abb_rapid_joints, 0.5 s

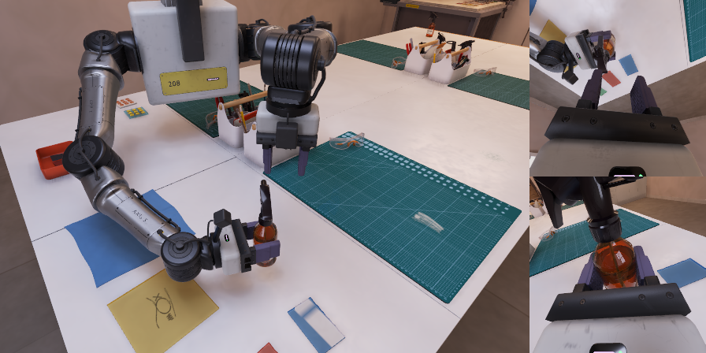R joints 64 15 -73 48 -18 54 -102, 679 16 109, 9 100 0, 100 -9 0, 47. L joints 102 3 -91 41 98 -99 -167, 676 42 286, 0 0 -100, 44 90 0, 46. Torso joints 272. Base. Camera 1089 -164 593, -75 30 -59, 37 93 2
T_ROB_R: MoveAbsJ [64.3,14.5,-73.4,47.7,-17.7,54.0,-102.0], vmax, fine, tool0;
T_ROB_R: g_MoveTo 47.3;
T_ROB_L: MoveAbsJ [101.7,2.7,-90.6,41.3,97.8,-98.7,-167.2], vmax, fine, tool0;
T_ROB_L: g_MoveTo 46.5;
Set_torso [271.5];
Set_base [0.0,0.0,0.0];

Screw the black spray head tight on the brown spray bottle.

T_ROB_R: MoveAbsJ [61.4,10.4,-72.1,38.3,-18.0,59.2,-107.0], vmax, fine, tool0;
T_ROB_R: g_MoveTo 39.0;
T_ROB_L: MoveAbsJ [102.8,7.3,-89.3,44.7,97.4,-100.7,-168.2], vmax, fine, tool0;
